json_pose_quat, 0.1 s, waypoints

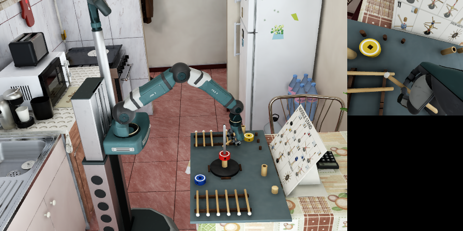R 585 166 75, -52 34 -78, 63 -47 -62, 0, tips 18 36 106, 19 54 108, 7 46 62. Base. Camera 531 -1474 1192, -13 86 -50, 99 11 -8
{"arm": {"position": [0.585, 0.166, 0.075], "rotation": [0.286, -0.842, -0.428, 0.162], "gripper": 0.000, "thumb": [0.018, 0.036, 0.106], "index": [0.019, 0.054, 0.108], "middle": [0.007, 0.046, 0.062]}, "base": [0.000, 0.000, 0.000]}

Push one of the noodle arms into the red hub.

{"arm": {"position": [0.645, 0.095, 0.078], "rotation": [0.312, -0.922, -0.210, 0.096], "thumb": [0.020, 0.056, 0.094], "index": [0.023, 0.034, 0.091], "middle": [0.007, 0.046, 0.063]}}
